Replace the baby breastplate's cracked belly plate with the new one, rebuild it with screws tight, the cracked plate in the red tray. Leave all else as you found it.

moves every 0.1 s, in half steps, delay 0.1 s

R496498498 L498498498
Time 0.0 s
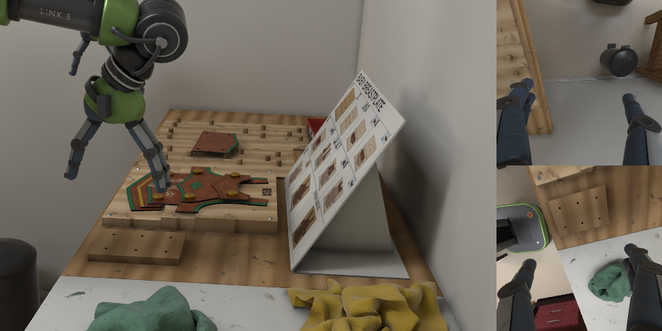C520 R453586458500600500598500483126t500425646i512574647m488574647e389504436 L399584647500600500402500517126t500575645i512426647m488426647e365526573

R496492498e502486502 L498492498
R496478498e504474502 L498478498e502478502
R494458498e500464500 L498458498e502462502
R494442498e500452500 L496442498e502450502
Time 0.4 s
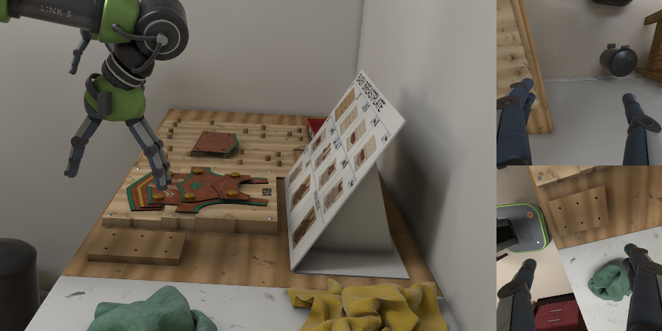C520 R453582458500600500598500483126t500425646i512574647m488574647e389502436 L399580647500600500402500517126t500575645i512426647m488426647e365524573

R494436498e504440502 L496436498e502444502
R494438496e504438502 L496440498e502442502
R496450498e508432502 L498452498e504440502
R496468498e508450502 L498470498e504458502
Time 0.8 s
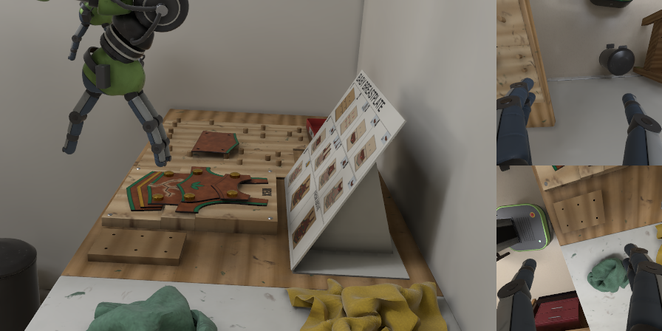C520 R453572458500600500598500483126t500425646i512574647m488574647e389493436 L398570647500600500402500517126t500575645i512426647m488426647e365514573

R496486498e508470502
Re504488502
hold
hold
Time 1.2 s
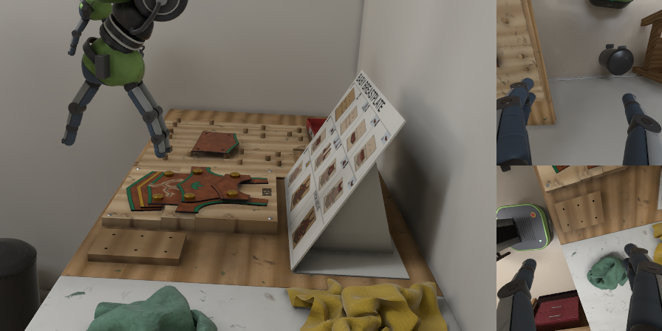C520 R453572458500600500598500483126t500425646i512574647m488574647e389490436 L399570647500600500402500517126t500575645i512426647m488426647e365512573

hold
hold
hold
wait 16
R502508494505508486500t500503500i500497500m500497500 L503498476500500496500
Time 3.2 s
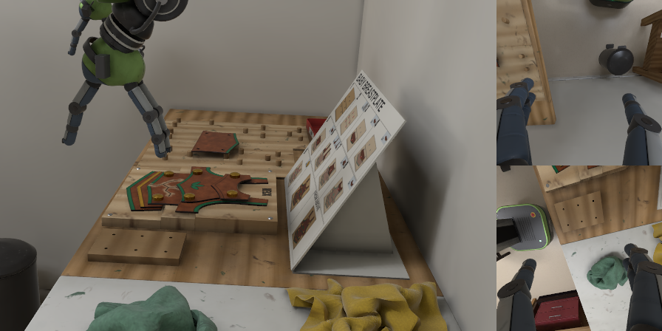C520 R453572458500600500598500483126t500425646i512574647m488574647e389490436 L398570647500600500402500517126t500575645i512426647m488426647e365512573

R503518490508516471500t500512500i500489500m500489500 L507498451500500492500
R487526477512526463500i500488500m500488500 L520498427503502484500
R462524464514532463500t500511499i500489499m500489499 L529496416509504477500
R431522452514534469500t500510499i500490499m500490499 L539496406510506473500
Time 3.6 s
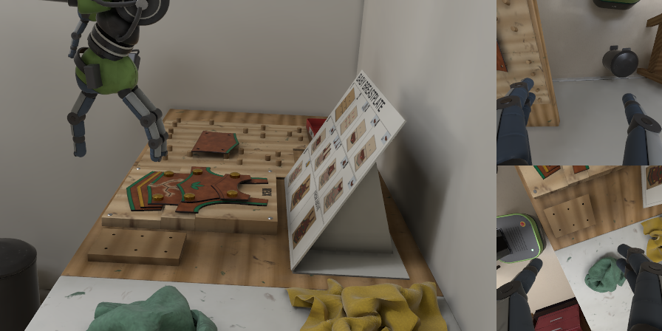C520 R451576455519598505593483468104t500439646i512560647m488560647e374507431 L403570636509600502402508519126t500575645i512426647m488426647e362518565

R407520445513532475500t500511500i500489500m500489500 L544498397510506471500
R388522440509530481500t500512500i500488500m500488500 L548498389510506469500
R376524437507526488500t500513498i500487498m500487498 L547498385508504467500
R366526434506524492500t500512494i500488494m500488494 L547496379504502468500
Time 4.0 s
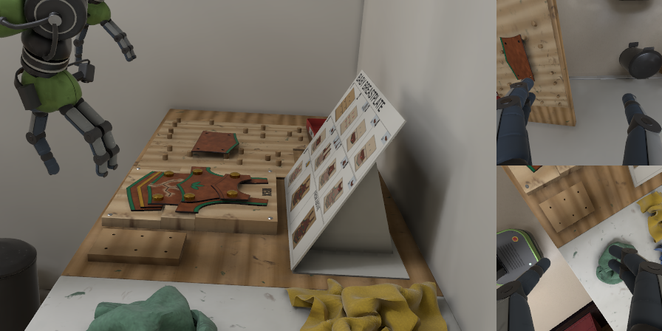C520 R433580445530595506584476452074t500454644i512545645m488545645e348524423 L411570618526596508406524523126t500575645i512426647m488426647e354526550

R358526430504522496500t500513488i500487488m500487488 L545494373502500468500
R354526434502520500500t500513486i500488486m500488486 L542494365498498470500
R360526440500516504500t500511490i500489490m500489490 L540492359496496470500
R383522453500512504500t500511495i500490495m500490495 L538492354492496470500
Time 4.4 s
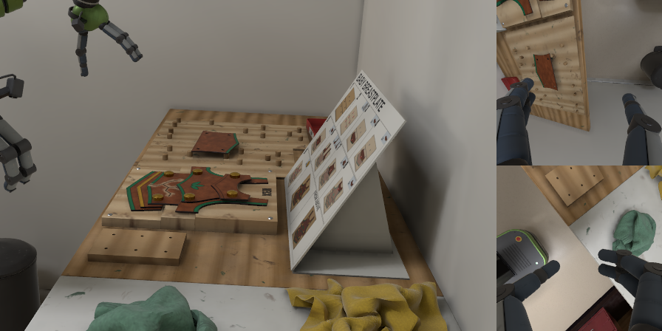C520 R412584436532595504579476443045t500468631i512531632m488531632e322531419 L418569598540591508410538522126t500575645i512426647m488426647e345530537

R412518465500508504500t500509498i500491498m500491498 L535494348490494473500
R447510479t500506499i500494499m500494499 L529496344487494477500
Rt500505500i500495500m500495500 L525498342485494479500
Rt500504498i500497499m500497499 L517498339483494483500
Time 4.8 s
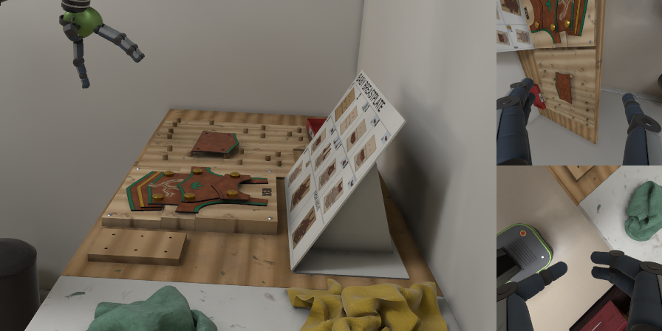C520 R401586431530595503577477440028t500477629i512522630m488522630e311531418 L424568573553585505416551516126t500575645i512426647m488426647e335531528

Rt500502500i500498500m500498500 L511500339483494487500
R498500500t500505498i500497499m500497499 L501502340483494491500
Rt500500501i500499501m500499501 L493506342486494495500
L487508350488496497500
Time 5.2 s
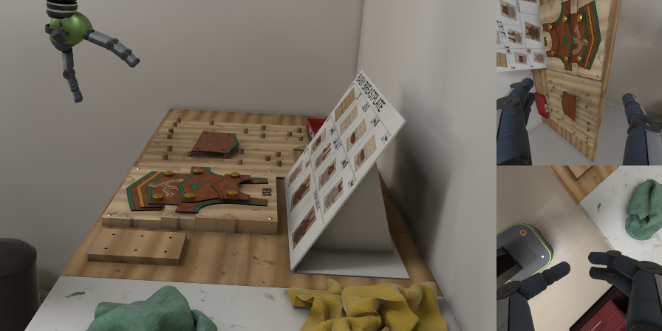C520 R401586431530595503577478440021t500481628i512519630m488519630e311531418 L425568546558582500419558508126t500575645i512426647m488426647e325531525

L486510363490496499500
L490508390
L495506418496498498500
L499504452
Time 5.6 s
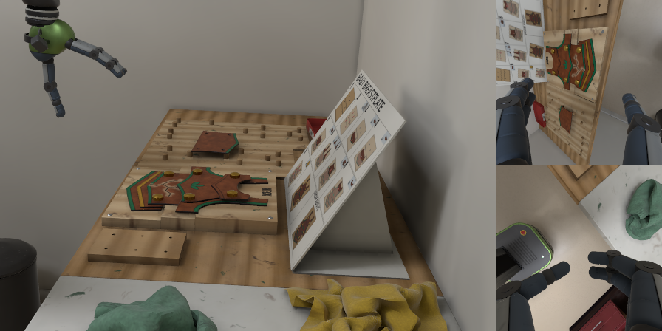C520 R401586431530595503577478440024t500479630i512520631m488520631e311531418 L423569526558581498419558504126t500575645i512426647m488426647e320530527

hold
hold
hold
L498498500
hold
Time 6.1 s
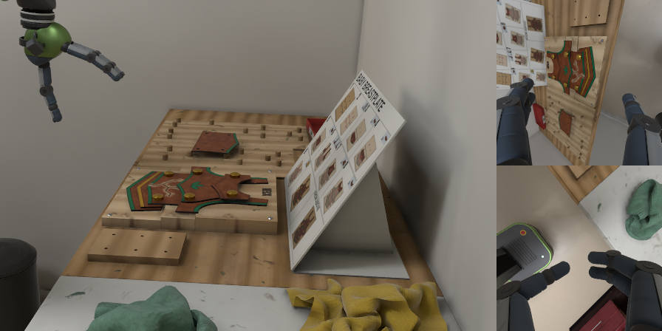C520 R401586431530595503577478440024t500479630i512520631m488520631e311531418 L424570523559581498419559503126t500575645i512426647m488426647e320530527

hold
hold
R496498500 L498498500
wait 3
R498500498 L498498500
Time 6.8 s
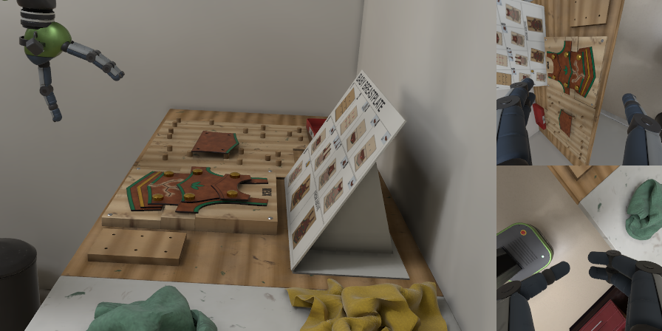C520 R400586431530595503577478440024t500479630i512520631m488520631e311531418 L424570523559581498419559503126t500575645i512426647m488426647e320530527

hold
hold
B501501501
B504506503
B510515505
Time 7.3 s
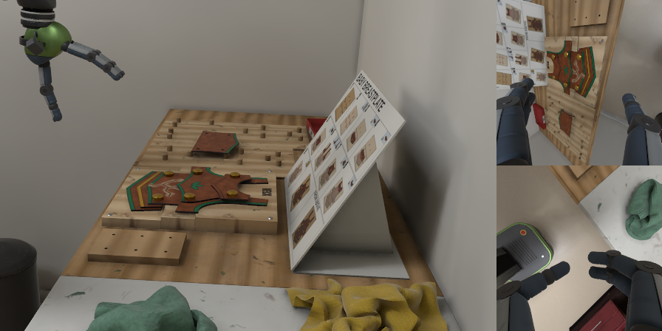C520 R401586432530595503577478441024t500479630i512520631m488520631e312531419 L424569524559581499419559503126t500575645i512426647m488426647e321530528

B516524508
B522532512
B526539516
B530545518
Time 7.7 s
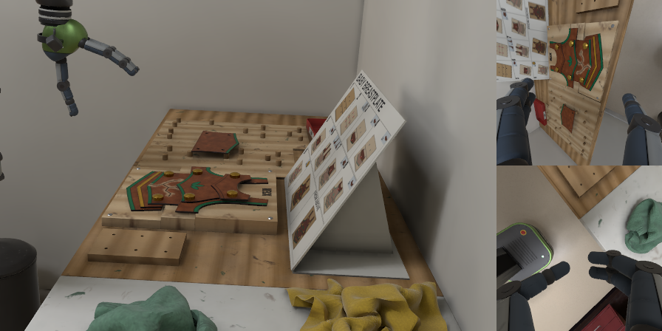C520 R412586445530595504579478443024t500479630i512520631m488520631e324531430 L432569538559581500419559501126t500575645i512426647m488426647e329530539

B533550519
B536554521
B538558522
B540560523
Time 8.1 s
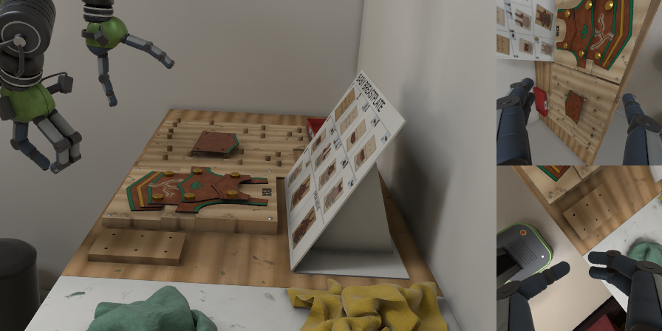C520 R432586471530595506582478448024t500479630i512520631m488520631e344531450 L447569565559581504419559496126t500575645i512426647m488426647e343530560

B540560523
B540559523
B538558523
B536555522
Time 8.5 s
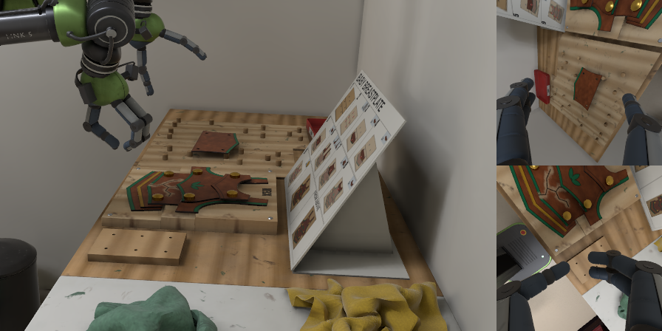C520 R455586506529595508586478454024t500479630i512520631m488520631e366531475 L463570601558581508420559490126t500575645i512426647m488426647e358530584

B533551520
B531545517
B527539515
B522532512
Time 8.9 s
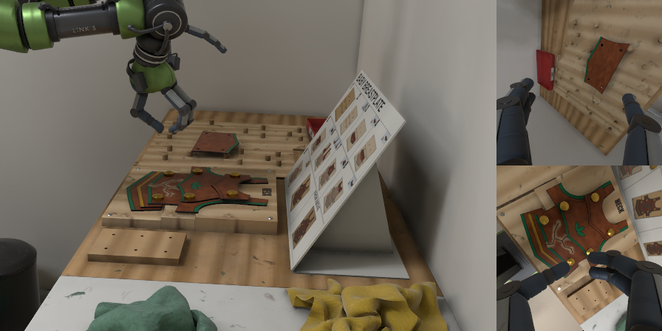C520 R467586527529595509588477458024t500479630i512520631m488520631e382531495 L470570622558581510420559486126t500575645i512426647m488426647e368530604

B516524509
B511516506
hold
hold
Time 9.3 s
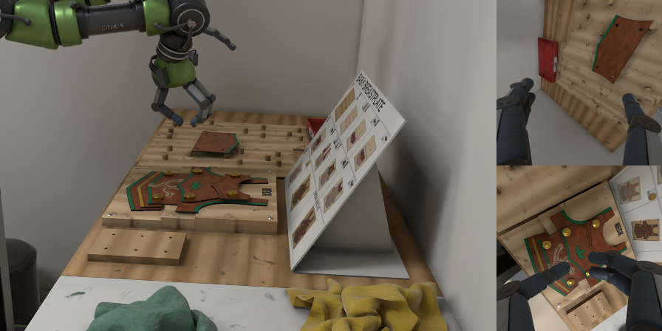C520 R472586536528595509589478460024t500479630i512520631m488520631e388531503 L474570632558581511421559484126t500575645i512426647m488426647e371530612

hold
hold
hold
hold
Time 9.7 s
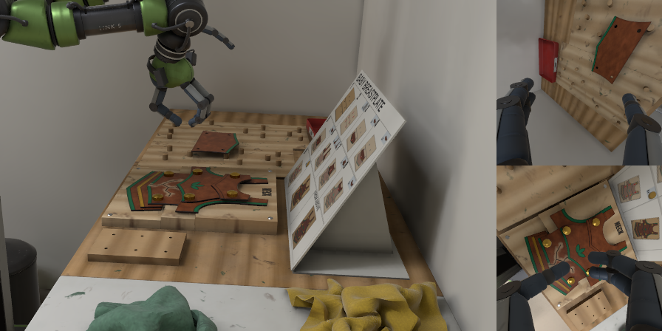C520 R472586535529595510589478460024t500479630i512520631m488520631e388531503 L473569630558581512421559485126t500575645i512426647m488426647e372530611

hold
R498498502
hold
hold
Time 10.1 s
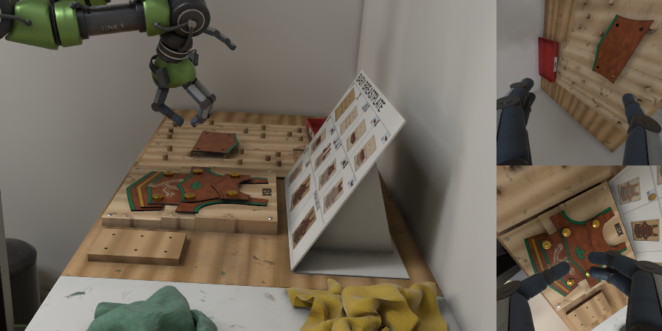C520 R472586536528595510589478460024t500479630i512520631m488520631e388531503 L473570631558581511421559485126t500575645i512426647m488426647e372530611

hold
hold
hold
R494508492498524504500
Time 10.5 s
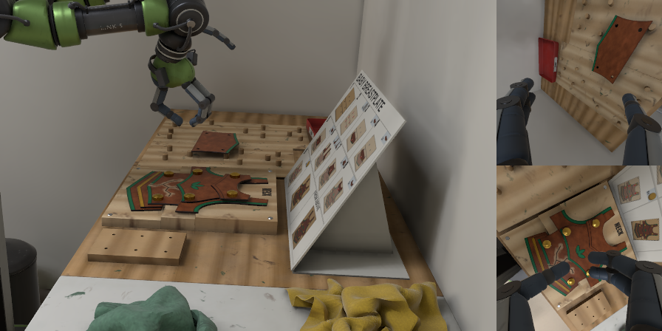C520 R472586536528595510589478460024t500479630i512520631m488520631e388531503 L473570631558581512421559485126t500575645i512426647m488426647e372530611

R489518485498552506500
R480532473499586510500
R478542465501608514500
R476548459505624516500
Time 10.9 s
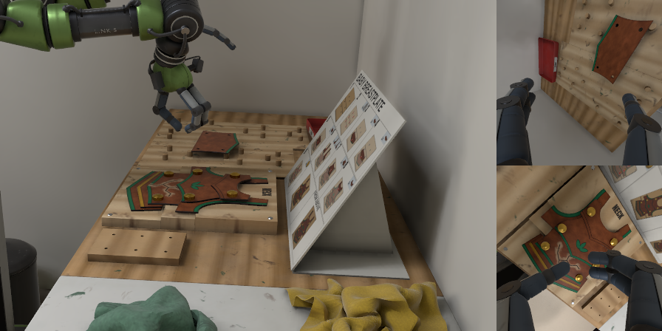C520 R470591532525597498567481428024t500479630i512520631m488520631e383531502 L473570631558581512421559485126t500575645i512426647m488426647e372530611

R475550457507630516500
R475550457509632516500
R475550457513632513500
R473550455515632511500
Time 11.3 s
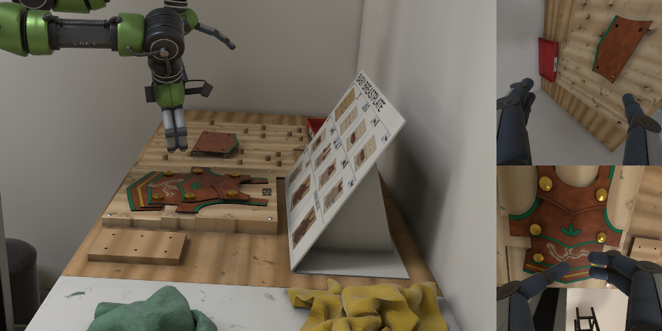C520 R466599525510599489501489401024t500479630i512520631m488520631e376530501 L473570631558581512421559485126t500575645i512426647m488426647e372530611

R473550455516630507500
R473550455516628503500
R475548457516622499500
R478540463514604497500
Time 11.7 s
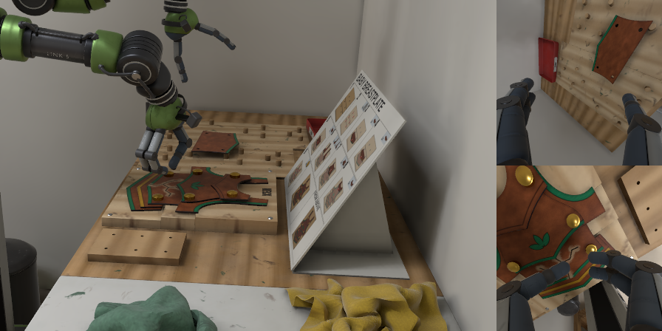C520 R462608517499600495433496426024t500479630i512520631m488520631e367528502 L473570631558581512421559485126t500575645i512426647m488426647e372530611

R484528473510578497500
R491516484506546498500
R496508492502522498500
hold
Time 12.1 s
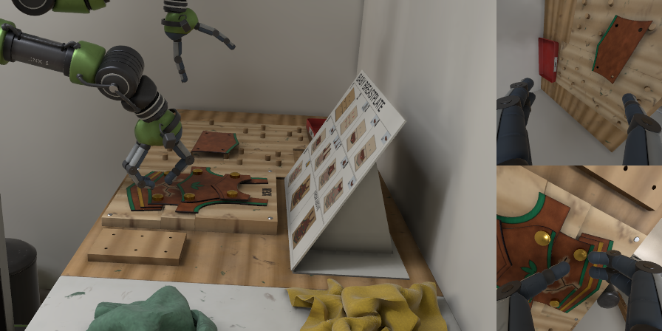C520 R460612514500600501411500454024t500479630i512520631m488520631e363527502 L473569631558581512421559485126t500575645i512426647m488426647e372530611

hold
hold
hold
R498502500
R498506500
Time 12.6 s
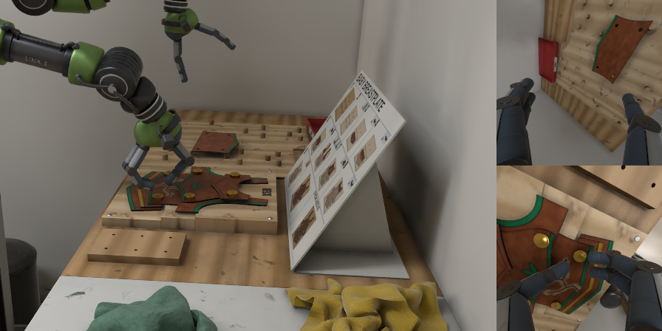C520 R460612514500600500411500454024t500479630i512520631m488520631e363527502 L473570631558581512421559485126t500575645i512426647m488426647e372530611

R498510500
R498512500
R498512500
R498512500
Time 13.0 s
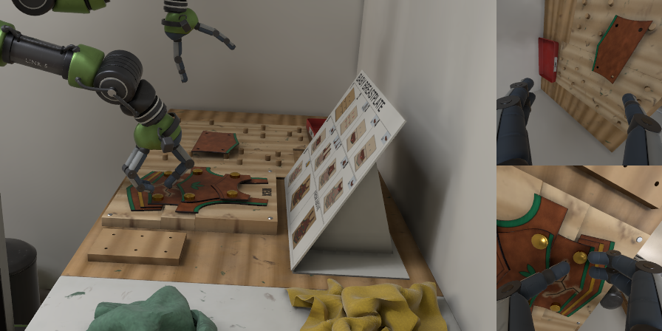C520 R460614514500600500411500454024t500479630i512520631m488520631e363527502 L473570631558581512421559485126t500575645i512426647m488426647e372530611

R498510500
R498510498
R498510498
R498510500
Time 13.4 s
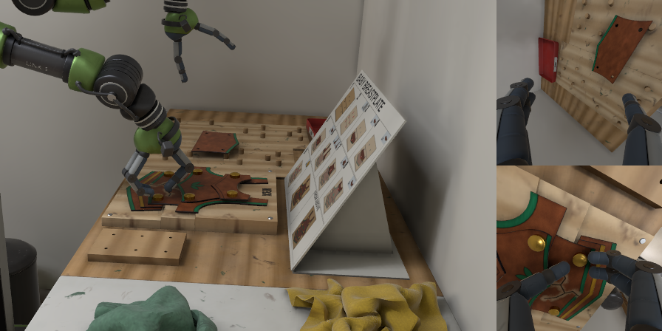C520 R460616514500600500411500454024t500479630i512520631m488520631e364527502 L473570631558581512421559485126t500575645i512426647m488426647e372530611

R498508500
R498506500
hold
R498502500
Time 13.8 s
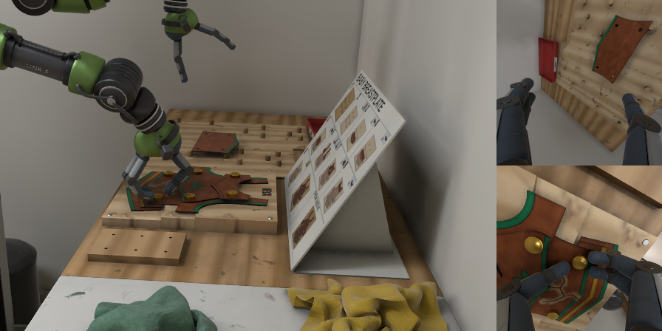C520 R460617514500600500411500454024t500479630i512520631m488520631e364528502 L473570631558581512421559485126t500575645i512426647m488426647e372530611

R498502500
R498502500
R498504500
hold
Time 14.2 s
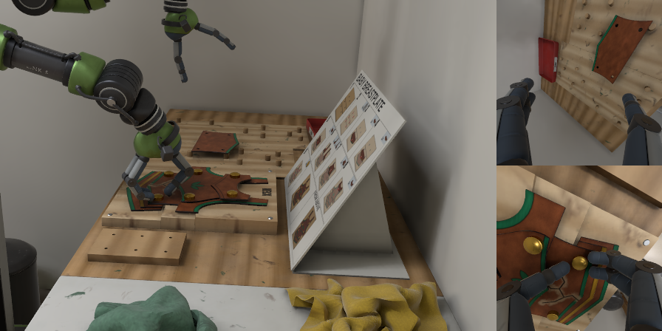C520 R459618514500600500411500454024t500479630i512520631m488520631e364528502 L473570631558581512421559485126t500575645i512426647m488426647e372530611

hold
R498502500
hold
R498502500
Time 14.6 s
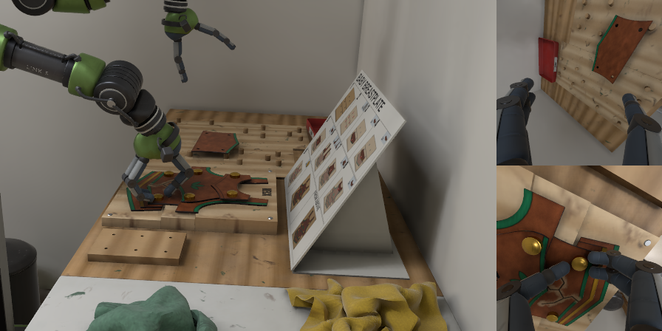C520 R459618514500600500411500454024t500479630i512520631m488520631e365528502 L473570631558581512421559485126t500575645i512426647m488426647e372530611

R500502498
hold
R500502498
R498504500
hold
R498506500
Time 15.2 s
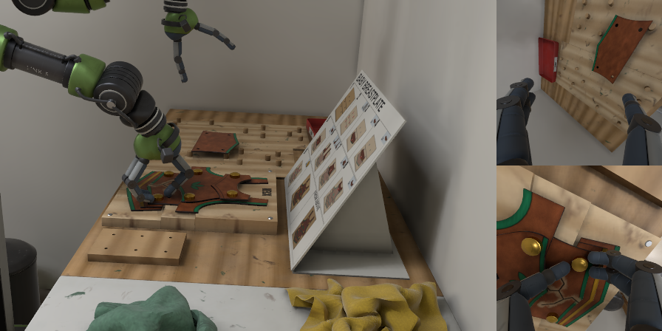C520 R460618514501600500411501454023t500480629i512520631m488520631e365528502 L473569631558581512421559485126t500575645i512426647m488426647e372530611

R498500500
hold
hold
Rt500498501
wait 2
R500498498498500500500t500504501i500495500m500495500
R500496498498498502500
R500496498498494502500t500505500i500495499m500495499
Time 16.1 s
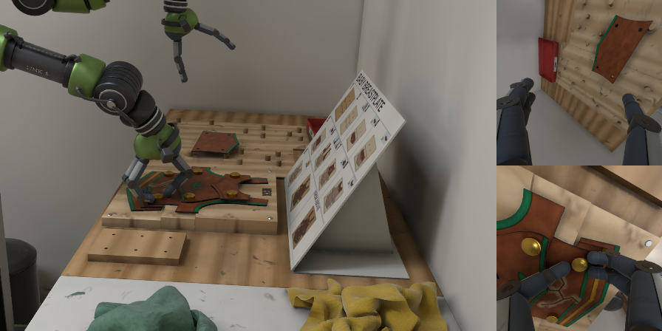C520 R460618514500600500411500454018t500482630i512517631m488517631e365528502 L473569631558581512421559485126t500575645i512426647m488426647e372530611

R500498500500490502500t500505500i500495500m500495500
R500498500500476500500t500500499i500495500m500495500
R498498500500456500500t500501500i500499500m500499500
R498500500500420500500t500505497i500497498m500498498
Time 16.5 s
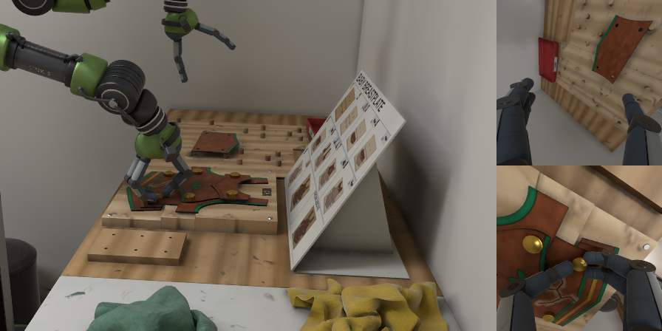C520 R459618514499600499417499444013t500483630i512514631m488513631e366528503 L473569631558581512421559485126t500575645i512426647m488426647e372530611

R500498502500388500500t500509495i500495496m500496497
R500498502502364500500t500510494i500493496m500494496
R500498502502356500500i500493496
R498498502502354500500
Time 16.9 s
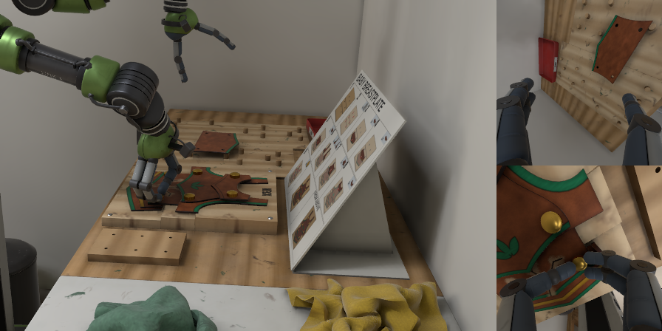C520 R459618514500600498472499404010t500487627i512514631m488514631e375530505 L473570631558581512421559485126t500575645i512426647m488426647e372530611

R498498500502354500500t500507497m500493496
R498498500500354502500
R498498500500354502500
R498498500500354502500
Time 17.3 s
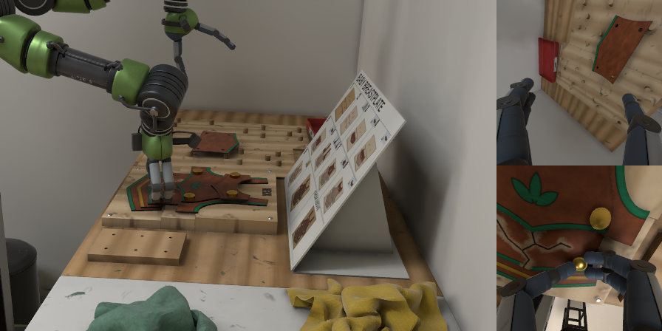C520 R459618514501600500562499421010t500487627i512514631m488514631e387531504 L473570631558581512421559485126t500575645i512426647m488426647e372530611

R498498498500354502500
R496498498498356498500
R496498498498356496500
R498498498498354498500
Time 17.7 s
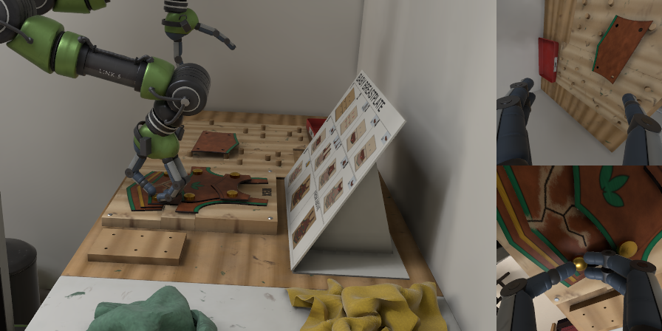C520 R459618513503600501600497492010t500487627i512514631m488514631e394531504 L473570631558581512421559485126t500575645i512426647m488426647e372530611

R498498498496354502500
R500498498496354502500
R500498498496354502500
R500498498498354502500
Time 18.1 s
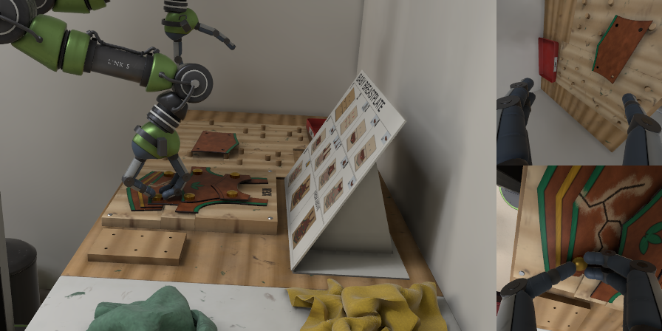C520 R459618513501600501579499561010t500487627i512514631m488514631e394531504 L473570631558581512421559485126t500575645i512426647m488426647e372530611

R500498498498354500500
R500498498500354500500
R500498498500356500500
R500498500500356500500
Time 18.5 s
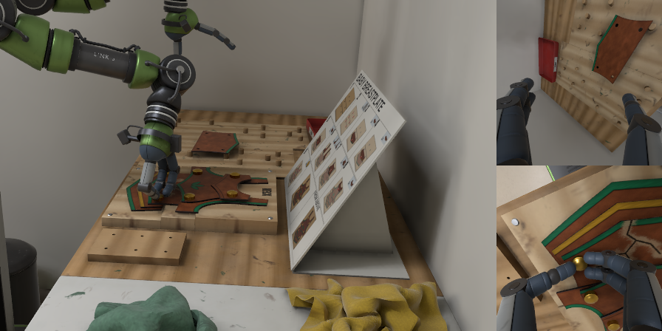C520 R460618513499600501507499600010t500487627i512514631m488514631e385531502 L473570631558581512421559485126t500575645i512426647m488426647e372530611

R500498500500356498500
R500498500500354498500
R498498500500356498500
R498498500500368498500
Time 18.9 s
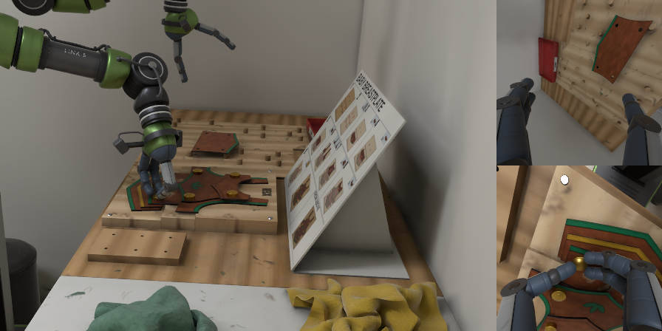C520 R460618513498600500424498565010t500487627i512514631m488514631e374529497 L473570631558581512421559485126t500575645i512426647m488426647e372530611

R498500500500380498500
R498500500500402498500
R498500500500436498500
hold
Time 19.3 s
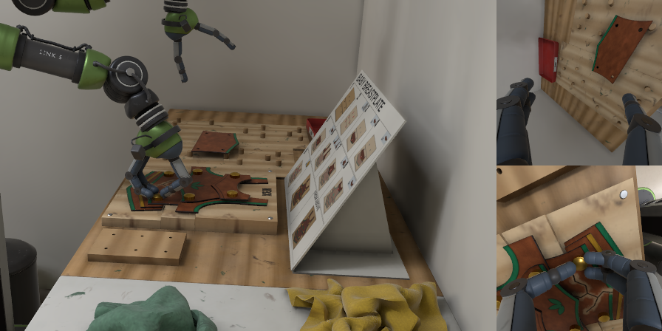C520 R460618514499600499402499518010t500487628i512514631m488514631e366528497 L473569631558581512421559485126t500575645i512426647m488426647e372530611

hold
hold
hold
R498500498502502500500t500506497i500493496m500494497
R498498498502506500500t500503499i500497499m500497499
